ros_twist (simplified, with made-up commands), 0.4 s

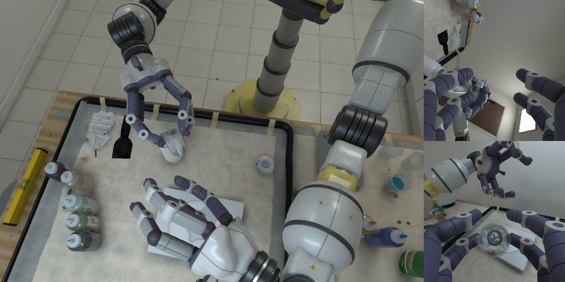R 824 46 334, 44 86 -24, 87 -48 -11, 51, tips 29 -38 235, 29 38 234, -29 40 235, -29 -40 235. L 968 168 402, 0 -99 -15, 47 -13 87, 90, tips 29 58 235, 29 -57 234, -29 -58 235, -29 57 234. Camera 984 334 991, -30 -25 -92, -62 78 -1

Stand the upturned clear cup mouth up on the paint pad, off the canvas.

right_twist: {linear: {x: -0.058, y: 0.124, z: -0.137}, angular: {x: -0.64, y: 0.20, z: 0.14}}
right_gripper: {position: 0.051}
right_thumb: {thumb_x: 0.000, thumb_y: 0.000, thumb_z: 0.000}
right_index: {index_x: 0.000, index_y: 0.000, index_z: 0.000}
right_middle: {middle_x: 0.000, middle_y: -0.003, middle_z: 0.001}
right_ring: {ring_x: 0.000, ring_y: 0.006, ring_z: 0.001}
left_twist: {linear: {x: -0.001, y: 0.002, z: 0.001}, angular: {x: 0.00, y: 0.00, z: 0.00}}
left_gripper: {position: 0.090}
left_thumb: {thumb_x: 0.000, thumb_y: 0.000, thumb_z: 0.000}
left_index: {index_x: 0.000, index_y: 0.000, index_z: 0.000}
left_middle: {middle_x: 0.000, middle_y: 0.000, middle_z: 0.000}
left_ring: {ring_x: 0.000, ring_y: 0.000, ring_z: 0.000}
